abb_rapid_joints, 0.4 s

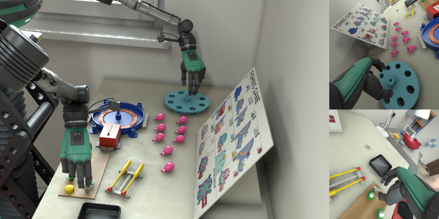R joints 76 38 -129 113 -136 90 -13, 306 -225 836, 0 -1 -100, 32 -95 0, 26, tips 15 26 124, 24 67 125, 6 67 125, -10 40 66, -22 39 60. L joints 47 43 -58 48 107 -57 -80, 532 331 855, 0 -1 -100, -47 88 -1, 63, tips 15 -8 124, 24 -86 125, 7 -86 125, -10 -40 66, -21 -39 59. Torso joints 395. Base. Camera 597 -1025 1549, -9 86 -51, 99 14 5
T_ROB_R: MoveAbsJ [75.9,38.1,-129.4,113.5,-136.2,89.7,-13.4], vmax, fine, tool0;
T_ROB_R: g_MoveTo 25.7;
T_ROB_R: Set_thumb [15.1,26.4,124.2];
T_ROB_R: Set_index [23.6,67.2,125.1];
T_ROB_R: Set_middle [6.1,67.0,125.0];
T_ROB_R: Set_ring [-10.2,40.2,66.2];
T_ROB_R: Set_little [-21.6,39.0,59.8];
T_ROB_L: MoveAbsJ [47.3,43.5,-58.0,48.2,106.9,-57.1,-80.1], vmax, fine, tool0;
T_ROB_L: g_MoveTo 63.1;
T_ROB_L: Set_thumb [15.2,-7.5,123.9];
T_ROB_L: Set_index [24.0,-85.6,125.2];
T_ROB_L: Set_middle [6.7,-85.6,125.0];
T_ROB_L: Set_ring [-9.7,-39.8,66.2];
T_ROB_L: Set_little [-21.3,-39.2,59.4];
Set_torso [395.0];
Set_base [0.0,0.0,0.0];

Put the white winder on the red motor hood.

T_ROB_R: g_MoveTo 25.9;
T_ROB_R: Set_thumb [15.4,27.0,124.3];
T_ROB_R: Set_index [23.6,66.7,125.2];
T_ROB_R: Set_middle [6.1,66.5,124.5];
T_ROB_R: Set_ring [-10.3,40.3,66.4];
T_ROB_R: Set_little [-21.2,39.2,59.1];
T_ROB_L: MoveAbsJ [45.9,42.7,-57.7,47.3,106.2,-53.0,-77.7], vmax, fine, tool0;
T_ROB_L: g_MoveTo 63.3;
T_ROB_L: Set_thumb [15.1,-7.5,123.8];
T_ROB_L: Set_index [23.8,-86.1,125.2];
T_ROB_L: Set_middle [6.6,-85.5,125.0];
T_ROB_L: Set_ring [-9.8,-39.9,65.5];
T_ROB_L: Set_little [-21.1,-39.1,59.2];
Set_base [-0.1,0.0,0.0];
